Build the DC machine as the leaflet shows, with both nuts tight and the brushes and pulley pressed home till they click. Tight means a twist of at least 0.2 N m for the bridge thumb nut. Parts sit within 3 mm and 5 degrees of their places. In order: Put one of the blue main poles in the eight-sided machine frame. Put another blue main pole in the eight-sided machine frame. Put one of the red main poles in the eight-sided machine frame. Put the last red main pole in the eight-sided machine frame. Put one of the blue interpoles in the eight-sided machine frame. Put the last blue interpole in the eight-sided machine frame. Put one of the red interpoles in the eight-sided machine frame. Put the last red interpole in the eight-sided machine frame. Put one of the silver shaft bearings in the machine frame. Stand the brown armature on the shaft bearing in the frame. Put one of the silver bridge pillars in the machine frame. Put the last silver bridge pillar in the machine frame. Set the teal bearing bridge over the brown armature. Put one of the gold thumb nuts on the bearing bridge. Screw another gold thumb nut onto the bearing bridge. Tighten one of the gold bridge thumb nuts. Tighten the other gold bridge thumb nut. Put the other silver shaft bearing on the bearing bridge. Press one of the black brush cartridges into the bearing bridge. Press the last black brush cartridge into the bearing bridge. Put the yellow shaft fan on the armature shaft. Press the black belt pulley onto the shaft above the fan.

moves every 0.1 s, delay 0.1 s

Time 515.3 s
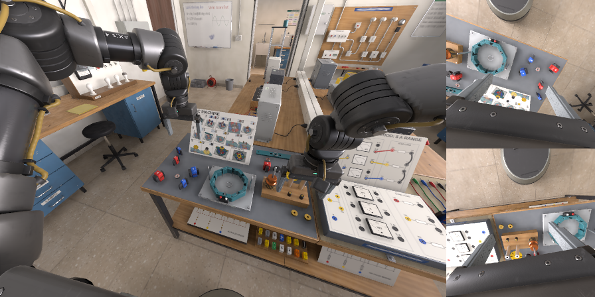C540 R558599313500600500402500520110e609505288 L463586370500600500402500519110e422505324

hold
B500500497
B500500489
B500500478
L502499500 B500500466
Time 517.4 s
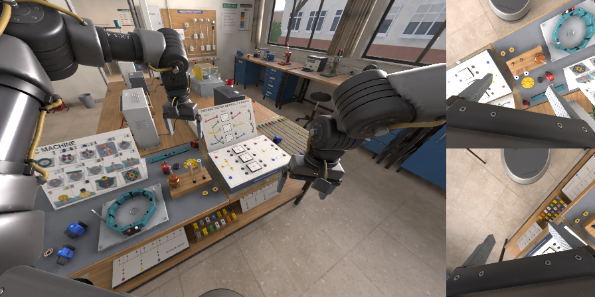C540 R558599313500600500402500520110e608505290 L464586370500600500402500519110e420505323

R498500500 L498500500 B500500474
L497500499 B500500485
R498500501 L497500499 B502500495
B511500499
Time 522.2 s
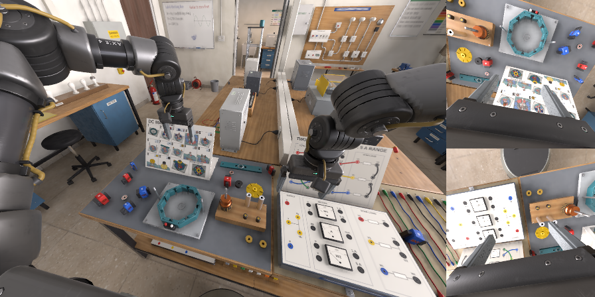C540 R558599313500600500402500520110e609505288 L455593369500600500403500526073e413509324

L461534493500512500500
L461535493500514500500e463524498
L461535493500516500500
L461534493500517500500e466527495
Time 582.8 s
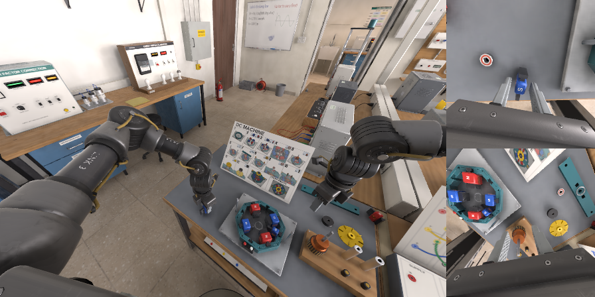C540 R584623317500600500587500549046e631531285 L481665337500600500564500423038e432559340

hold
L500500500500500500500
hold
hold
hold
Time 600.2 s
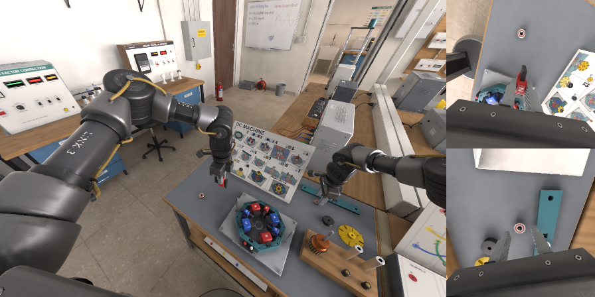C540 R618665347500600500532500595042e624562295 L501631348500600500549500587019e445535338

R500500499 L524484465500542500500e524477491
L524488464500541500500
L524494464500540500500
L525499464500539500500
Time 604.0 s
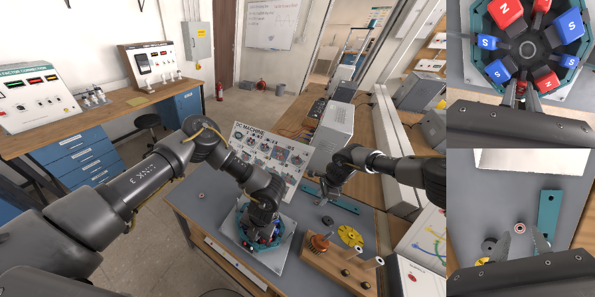C540 R618666347500600500532500595042e624563296 L530661306500600500582500442021e484559328

hold
hold
hold
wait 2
R499506500500510500500 L500492500
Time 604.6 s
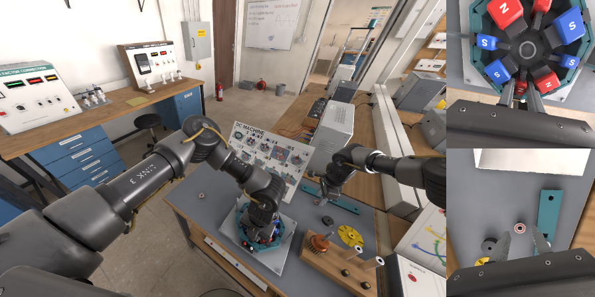C540 R618666347500600500532500595042e623563295 L530662306500600500582500442025e484560328

R499512499500517501500 L500483500
R499516499500515501500 L499474501
R500514499501507500460 L496469503
R500508500501502499460 L489469510
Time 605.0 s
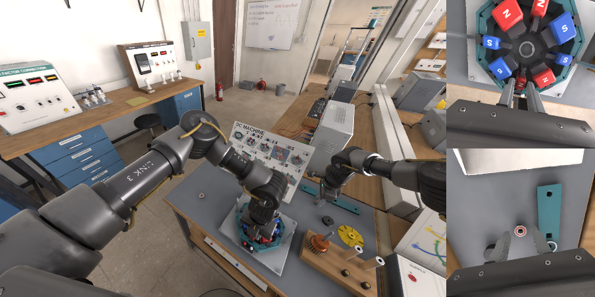C540 R617670347499600500547501588042e623566295 L530656306500600500582500442025e483555329

R500503499500500499460 L480472519
R499500500500500500463 L471479528
L464483535
L461487537
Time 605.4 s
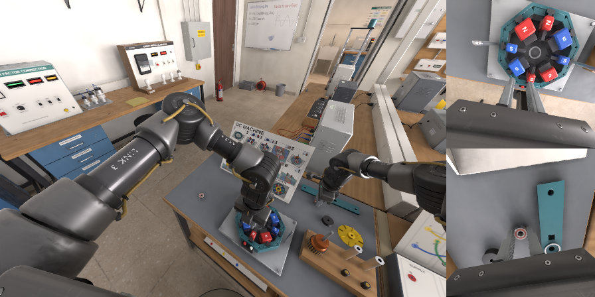C540 R617672347500600500548500588025e622568296 L523644313500600500582500442025e473546333

L462486537
L466488532e461486507
L471490528e468487504
L478492521
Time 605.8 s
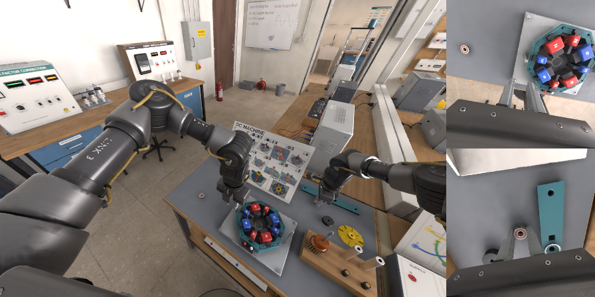C540 R617672347500600500549500587024e623568295 L507638328500600500582500442025e453539338

L484494515
L492497508
L497499503
hold
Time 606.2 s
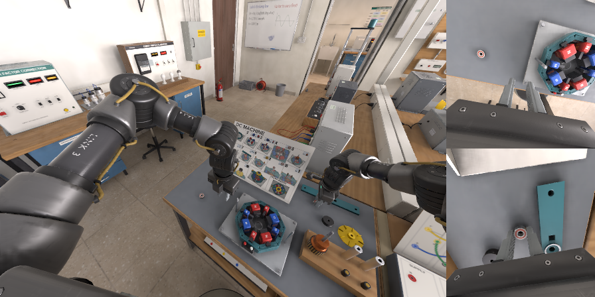C540 R617672347500600500548500587024e623568295 L501637334500600500582500442025e448538338

hold
R501492500 L495498504
R501483500 L488496511
R500474500 L479493520
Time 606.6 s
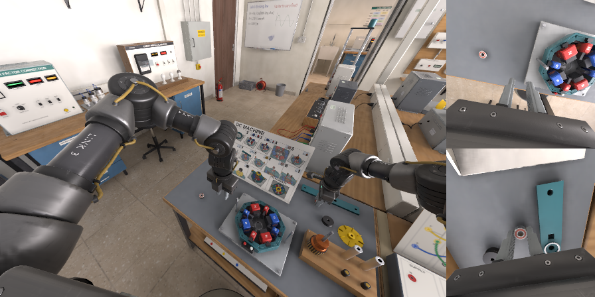C540 R617669347500600501549500587024e624566295 L498636336500600500582500442025e445537338

R498471500 L472490527
R499469500 L466487532
R499469500 L463487534
R499468499 L462487535
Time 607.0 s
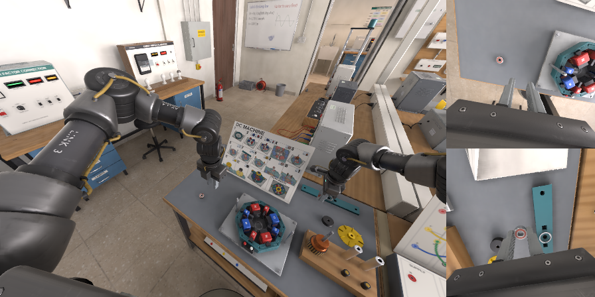C540 R617659347500600501549499587024e626560294 L488632346500600500582500442025e436535338

R498468498 L463486536e472488494
R490472496 L464487535
R481478493 L464487535
R467488488499501500500 L467491531
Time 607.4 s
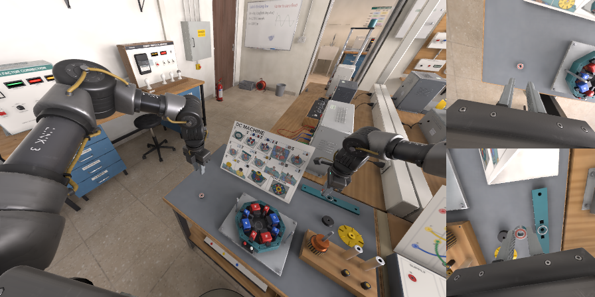C540 R615646346500600501548499587024e628552292 L473626361500600500582500442025e424530336

R457496485499502500500 L472496526
R450501482500502500500 L481504517
R448502482 L491509510
R448503481500502501500e487500511 L497508503
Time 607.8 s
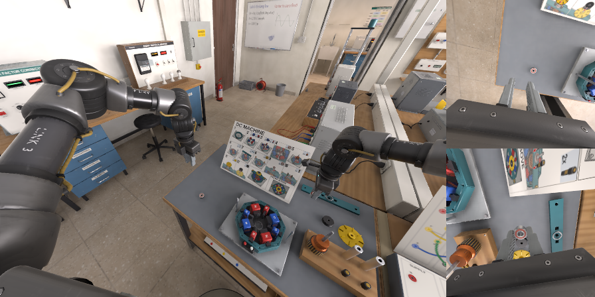C540 R594645339500600501551499586024e627551293 L463626370500600500582500442025e419531335

R449503481
R448503481500502500500
R448503481500503500500
R448502481
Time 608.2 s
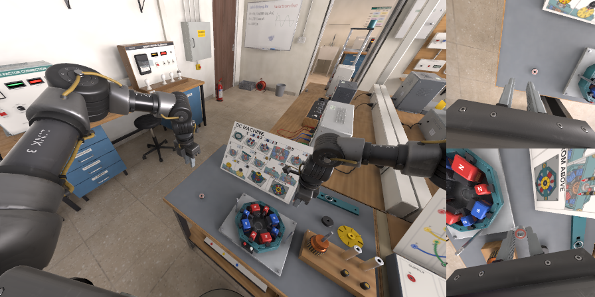C540 R573647331500600501554499584024e618552299 L462628371500600500582500442025e419532335

R448503481499502501500
R449503481499502500500e465504519
R450503482500502500500e461496519
R452504483e461494518
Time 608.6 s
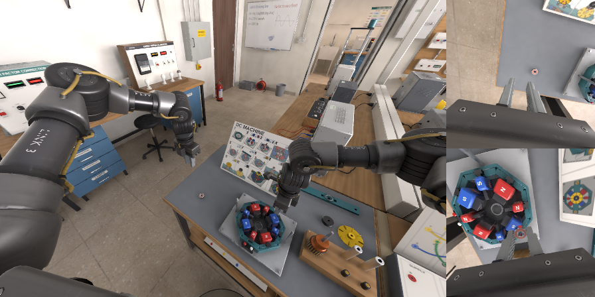C540 R554647324500600500556500583024e609553305 L462627371500600500582500442025e419531335

R459506485500501500500
R472511489
R485515494500501501500
R495509499
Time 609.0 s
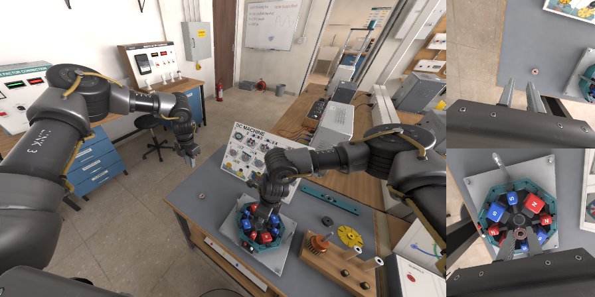C540 R540652319500600501557499582024e594555311 L463628371500600500582500442025e420532336

hold
L500499500
R500500499
hold
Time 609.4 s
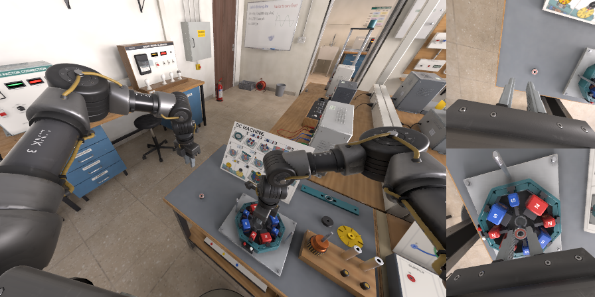C540 R539653319499600501557500582024e593557311 L462628371500600500582500442025e419532335

R501502500
R502505500
R502509499500500499500
R501513499
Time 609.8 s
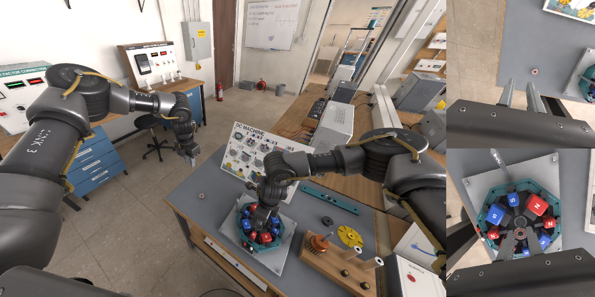C540 R540655319499600501557500582024e593558311 L462628371500600500582500442025e419532335

R500516499
R500518500
R500520500
R500520500
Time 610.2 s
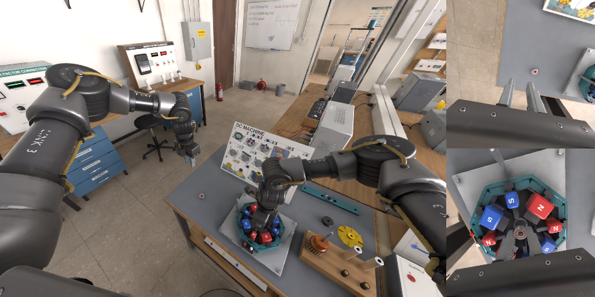C540 R540662319500600500557499582024e593563311 L463628371500600500582500442025e419532335

R500517500
R500513500
R500509499
R500506499
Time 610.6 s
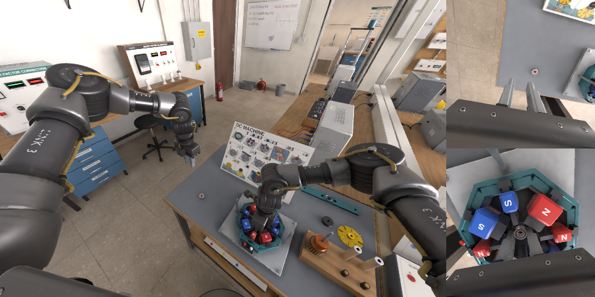C540 R540668319500600501557499582024e592568311 L462628371500600500582500442025e419532335

R500504500
hold
hold
R500501500500500500510
R500501500500500500504
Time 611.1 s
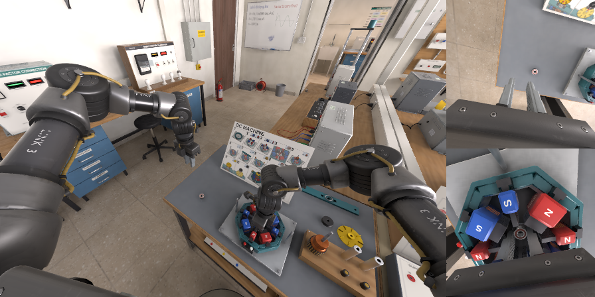C540 R540669319500600501557499582024e591570311 L462628371500600500582500442025e419532336

hold
hold
hold
hold
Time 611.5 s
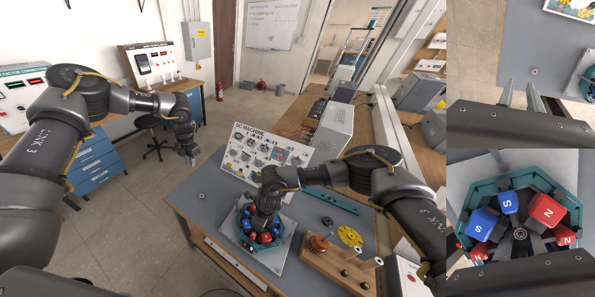C540 R540670319500600501557499582034e591570311 L462628371500600500582500442025e419532335

hold
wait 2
R500492500
R500484500
R500476500
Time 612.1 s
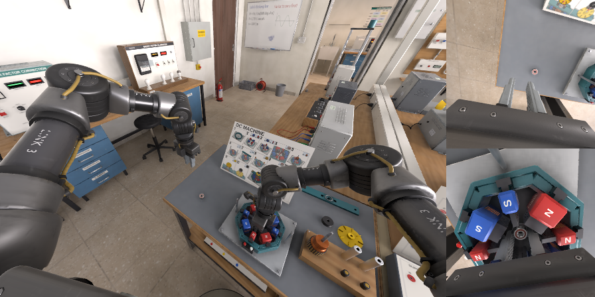C540 R540669318500600500557500582028e592569311 L462628371500600500582500442025e419532335

R500473499
R501468499
R505467498e507473500
R514466494e515470495
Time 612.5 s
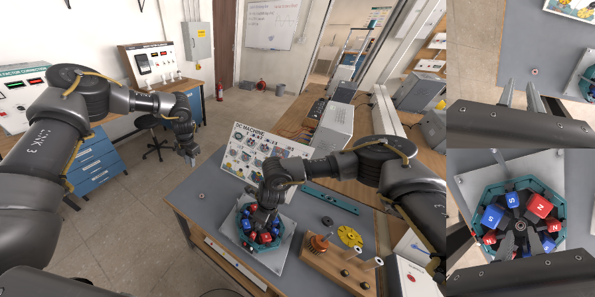C540 R540658318500600501557499582028e593561311 L462628371500600500582500442025e419532335

R523466489
R533468485
R540471483
R543475481e541477477
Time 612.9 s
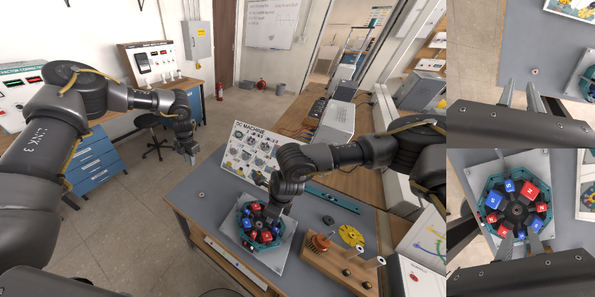C540 R548642315500600501557499582028e603547307 L463626371500600500582500442025e419531335

R543476481e538470474
R543477481e538470470
R543478480499500500500e540476465
R543479480
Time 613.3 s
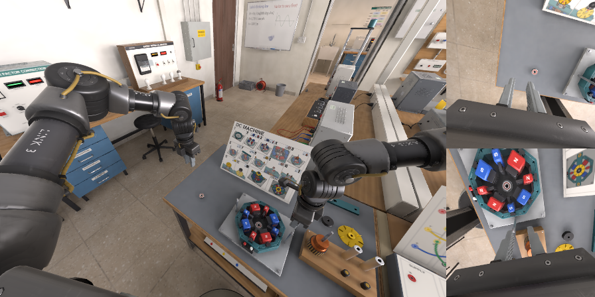C540 R566633307500600501557499582028e619538297 L462627371500600500582500442025e419532335

R543480481
R538485483
R531491486
R520500491
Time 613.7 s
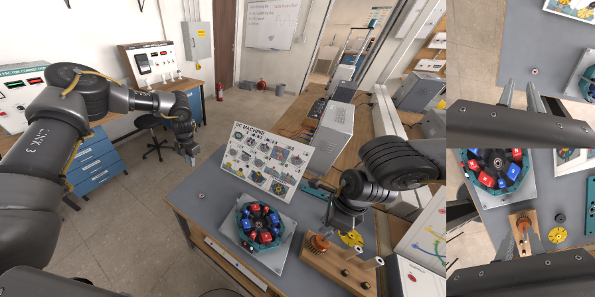C540 R584625299499600501557500582028e638532278 L462627371500600500582500442025e419532335

R510506496
R504507499
R501503500
hold
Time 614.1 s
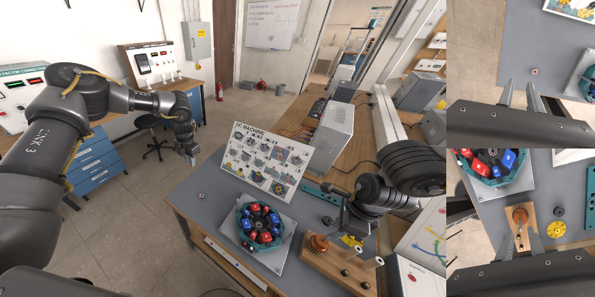C540 R589626297500600500557500582028e640534275 L462627371500600500582500442025e419532335

hold
hold
R499507500
R499514500
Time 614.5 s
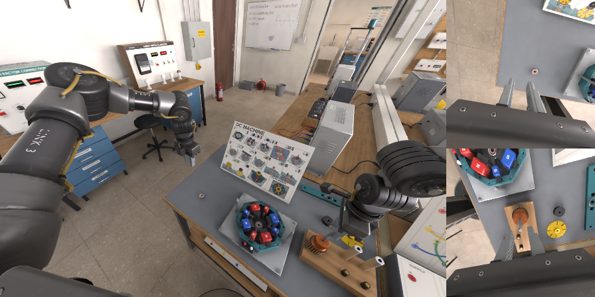C540 R589626297500600500557500582028e640534275 L462627371500600500582500442025e419532335

R499520500
R500521500e498512506
R500522499
R500522499
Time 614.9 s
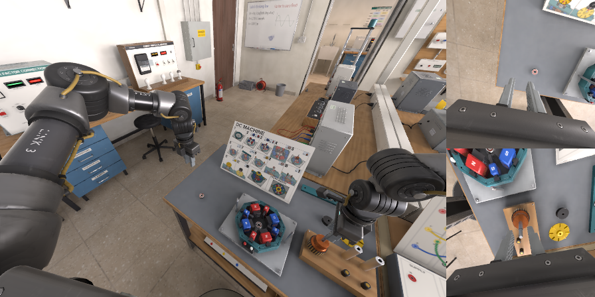C540 R588633297500600500557500582028e640539278 L462627371500600500582500442025e419532335

R500520500
R500518500
R500511500
hold
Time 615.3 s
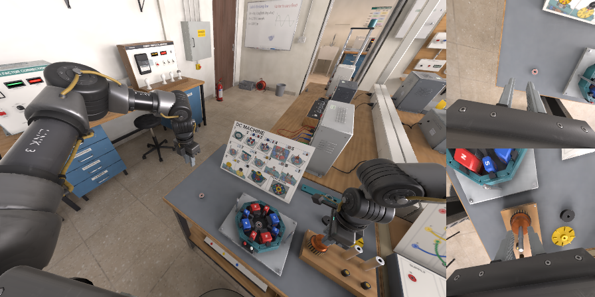C540 R588643297500600500557500582028e639546280 L462627371500600500582500442025e419532335

hold
R500499499500501500471
hold
R500500500
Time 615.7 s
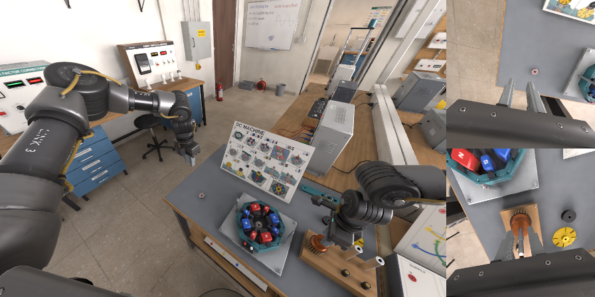C540 R588643297500600500557500582028e639546280 L462627371500600500582500442025e419532335

hold
hold
hold
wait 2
R500491500
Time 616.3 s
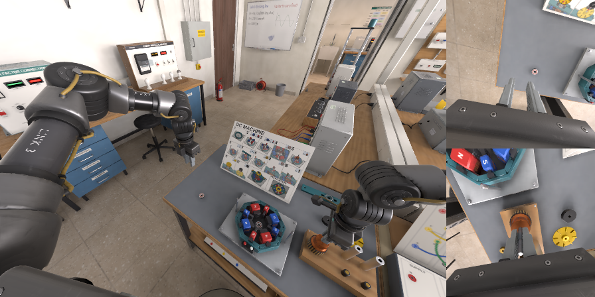C540 R588643297500600500558500582010e639546280 L462627371500600500582500442025e419532335

R499482500
R497467501
R493457503
R484448507e487460502
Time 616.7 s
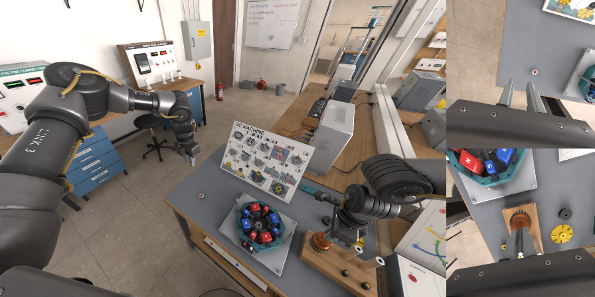C540 R588635296500600500558500582010e639542278 L462627371500600500582500442025e419532335

R475448511e480459508
R468451514e472460513
R465458515e469466515
R465470516e469474517
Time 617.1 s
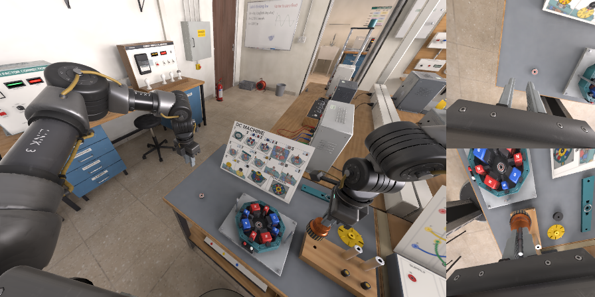C540 R578616301500600499558500582010e632526281 L462627371500600500582500442025e419532335

R465483515e469485520
R463493516e465492524
R460500518e462498527
R456510520e458505530
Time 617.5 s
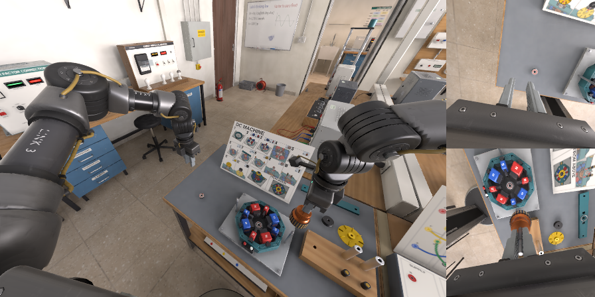C540 R561611309500600500558500582010e615519293 L462627371500600500582500442025e419532335

R455518520e457514531
R457526518e457520530
R463529516e461522525
R474531511e470524519
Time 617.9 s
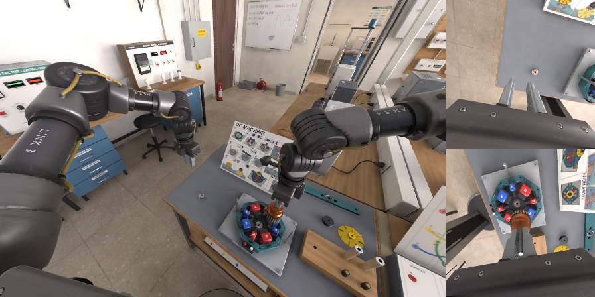C540 R546620316500600500558500582010e602525302 L463627371500600500582500442025e419532335

R485530506e482525513
R494526501e490523509
R499519499e496516505
R501509499e498508502
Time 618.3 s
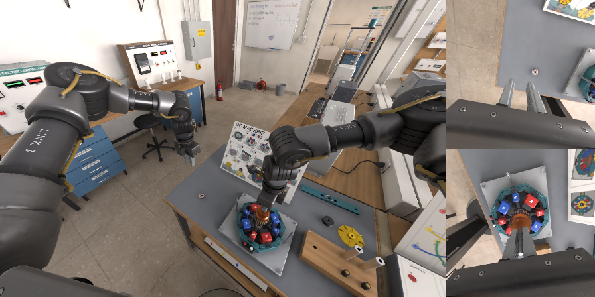C540 R539632318500600500558500582010e593535309 L462627371500600500582500442025e419532335

Re500502500
hold
hold
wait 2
R500500499
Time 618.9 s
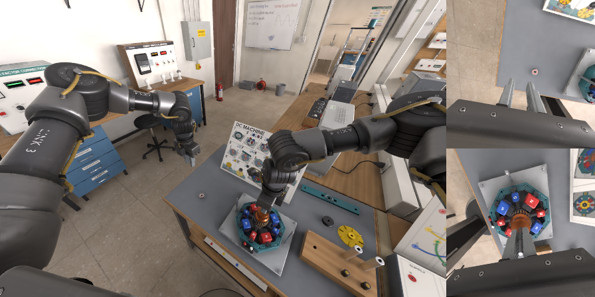C540 R540634319500600500558500582010e593538309 L462627371500600500582500442025e419532335

R500503499
R500505499
R500507500
R500510500
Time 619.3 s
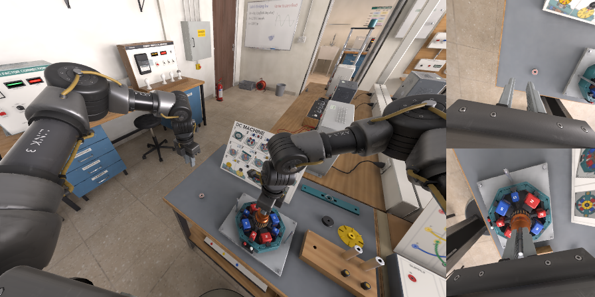C540 R540638319500600500558500582010e593540310 L462627371500600500582500442025e419532335

R500513499
R500511499
R500507499
R500504499
